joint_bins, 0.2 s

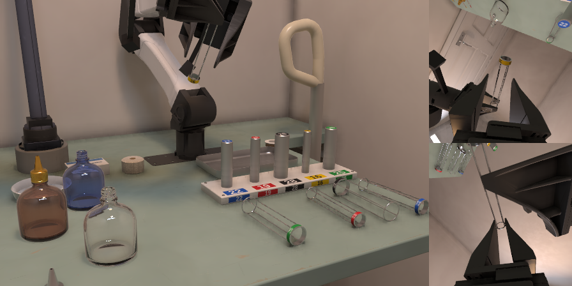R joints 58 22 73 9 75 24, 317 230 296, 28 93 -23, -82 35 46, 18. L joints -12 -54 135 36 48 3, 276 227 234, 79 -52 -32, 42 84 -34, 46. Camera 954 -94 290, -86 44 -26, 45 89 0

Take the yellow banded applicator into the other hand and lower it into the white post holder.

128 128 128 128 128 128 55 112 127 124 142 115 118 157
